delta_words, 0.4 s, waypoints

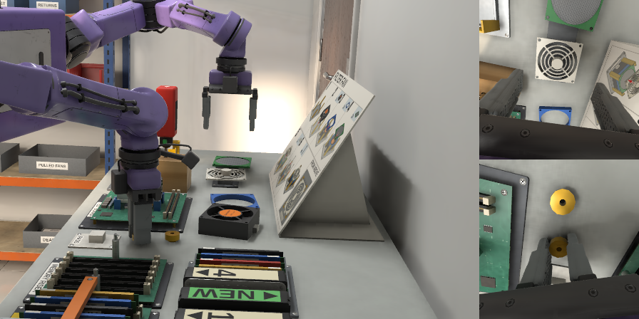R -157 401 1049, 0 100 0, 39 0 -92, 24. L -13 280 1455, 0 100 -1, 100 0 -2, 94. Base. Camera 415, 1 24 97, 100 -4 0

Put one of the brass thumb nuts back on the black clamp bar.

R up 22 ccw 8 close 10 L near 1 tipaway 0 B500500499
